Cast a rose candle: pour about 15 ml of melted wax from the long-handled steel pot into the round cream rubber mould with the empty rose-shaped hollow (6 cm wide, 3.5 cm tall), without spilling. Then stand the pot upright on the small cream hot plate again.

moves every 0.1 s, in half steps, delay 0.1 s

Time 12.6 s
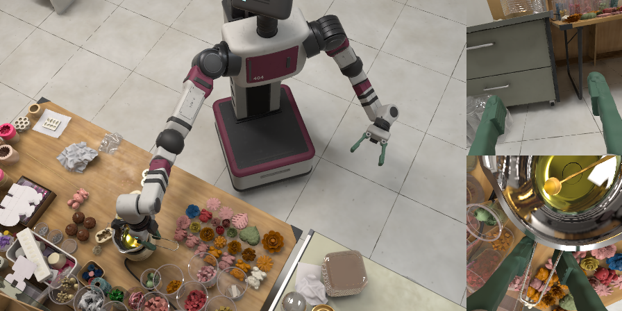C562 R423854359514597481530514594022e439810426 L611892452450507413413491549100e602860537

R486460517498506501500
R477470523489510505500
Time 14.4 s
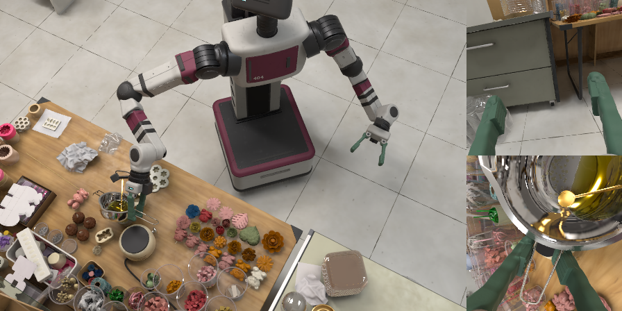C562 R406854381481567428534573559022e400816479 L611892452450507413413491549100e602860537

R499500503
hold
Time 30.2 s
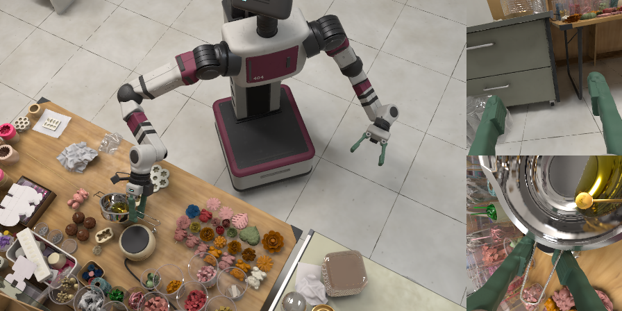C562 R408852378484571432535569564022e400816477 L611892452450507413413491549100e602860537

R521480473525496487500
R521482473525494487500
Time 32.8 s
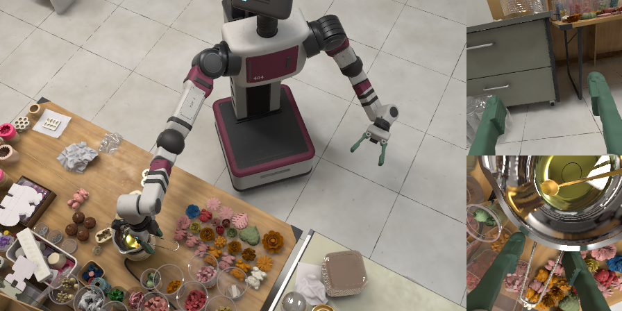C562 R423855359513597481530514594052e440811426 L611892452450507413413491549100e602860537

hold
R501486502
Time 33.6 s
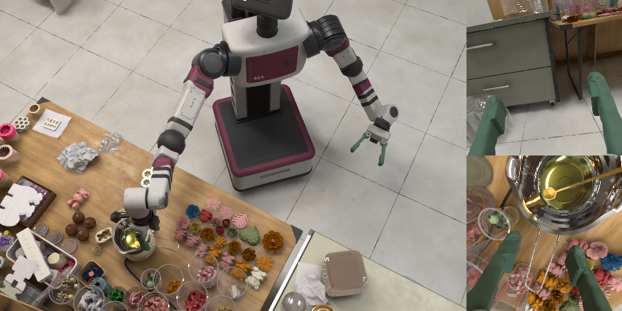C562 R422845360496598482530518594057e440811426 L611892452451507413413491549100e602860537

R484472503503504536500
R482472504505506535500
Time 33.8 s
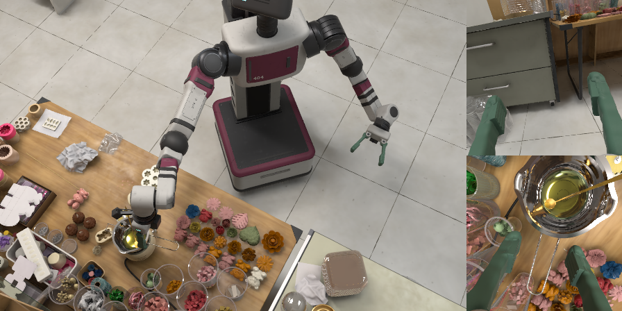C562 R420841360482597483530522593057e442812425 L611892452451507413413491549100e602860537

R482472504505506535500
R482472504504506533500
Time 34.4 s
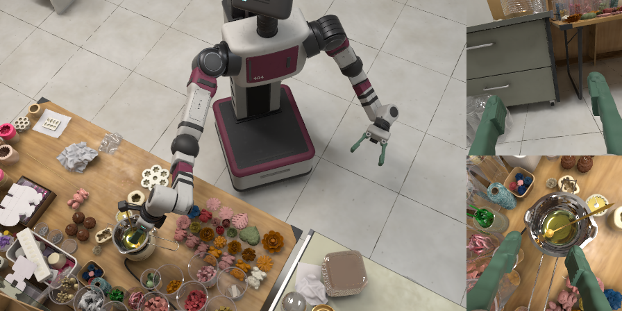C562 R415833361450586488526529592057e451812422 L611892452451507413413491549100e602860537

hold
hold
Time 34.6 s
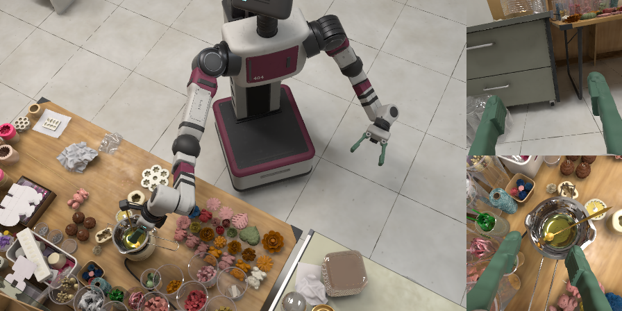C562 R414832361447584488526530592057e452813422 L611892452450507413413491549100e602860537

hold
hold
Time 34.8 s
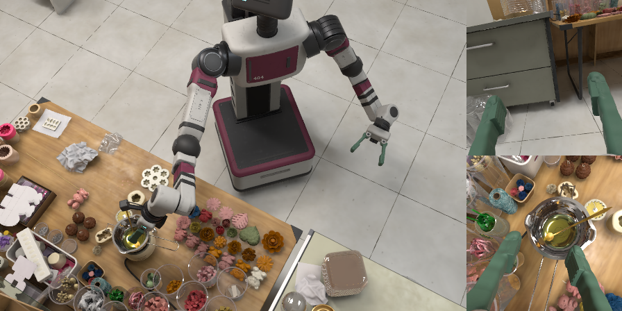C562 R414832361447584488526530592057e452813422 L611892452450507413413491549100e602860537

hold
hold
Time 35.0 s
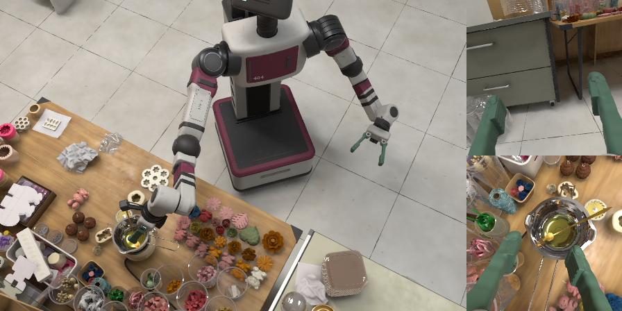C562 R414832361447584488526529592057e452813422 L611892452450507413413491549100e602860537

hold
hold
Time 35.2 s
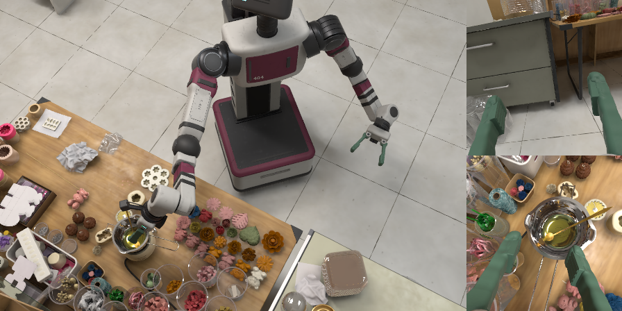C562 R414832361447584488526529592057e452813422 L611892452450507413413491549100e602860537

hold
hold
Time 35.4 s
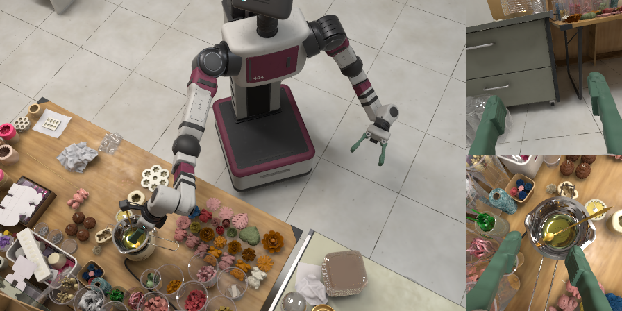C562 R414832361447584488526529592057e452813422 L611892452450507413413491549100e602860537

hold
hold
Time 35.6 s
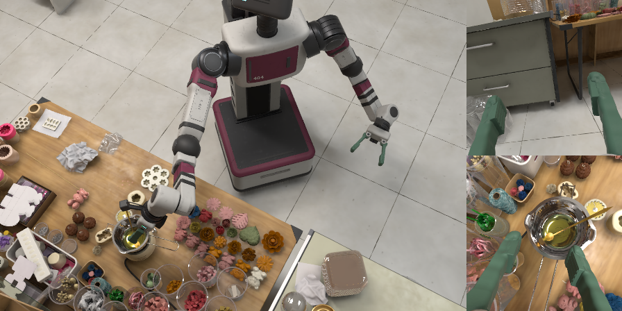C562 R414832361447584488526529592057e452813422 L611892452450507413413491549100e602860537

hold
hold
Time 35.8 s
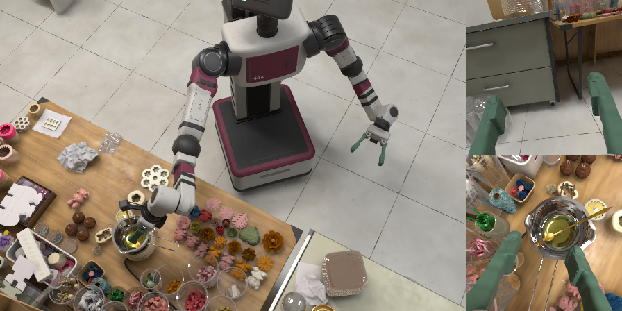C562 R414832361447584488526529592057e452813422 L611892452450507413413491549100e602860537

hold
hold
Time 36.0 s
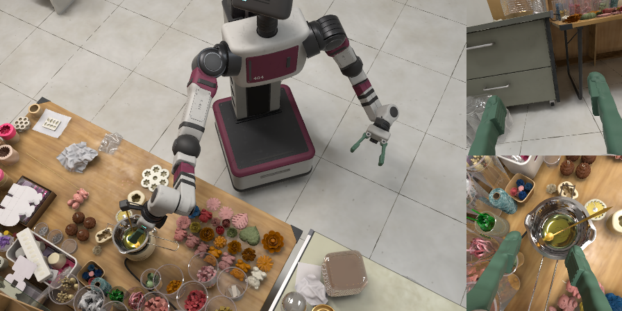C562 R414832361447584488526529592057e452813422 L611892452450507413413491549100e602860537

done
